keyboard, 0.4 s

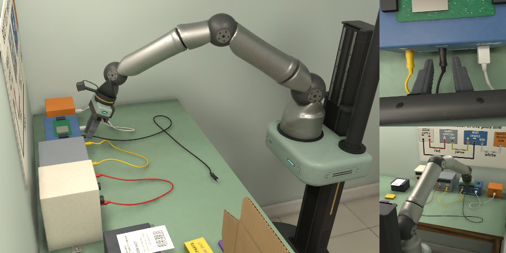R -310 687 1201, -42 89 -15, -36 -1 93, 26. Base. Camera 743, 2 48 88, 100 -4 0

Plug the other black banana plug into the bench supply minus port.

> d55 r30 s6 q14
